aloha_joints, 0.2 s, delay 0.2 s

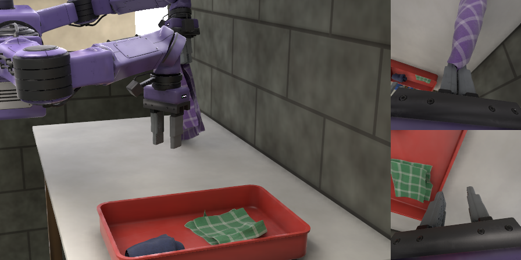R joints 93 90 89 130 -52 -112 42, 374 -341 182, 0 0 -100, -57 82 0, 40. L joints 101 38 91 80 -36 -102 -2, 575 125 288, 0 -35 -94, 97 21 -7, 6. Torso joints 763. Base. Camera 27 -1511 550, 32 91 -27, 94 -33 1
[1.767, 0.662, 1.585, 1.399, -0.628, -1.785, -0.033, 0.07, 1.626, 1.568, 1.556, 2.277, -0.909, -1.952, 0.741, 0.43, 0.763, 0.000, 0.000, 0.000]

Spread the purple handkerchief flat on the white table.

[1.856, 0.502, 1.630, 1.407, -0.556, -1.730, 0.111, 0.04, 1.624, 1.569, 1.555, 2.276, -0.912, -1.949, 0.739, 0.43, 0.763, 0.000, 0.000, 0.000]
